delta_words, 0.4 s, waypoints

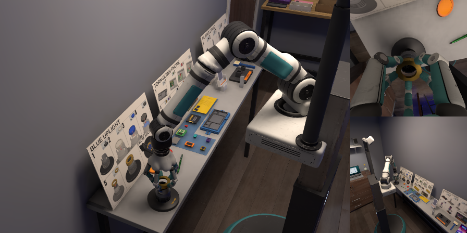R -53 1057 1046, 0 100 0, 100 0 -5, 52, tips 0 -34 146, 32 -10 146, 21 28 146, -20 27 145, -31 -11 146. Base. Camera 1166, 0 58 81, 100 0 0

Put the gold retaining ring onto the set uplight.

R down 5 close 15t500510496i492503497m495488495r504492497l507503498 B500500500
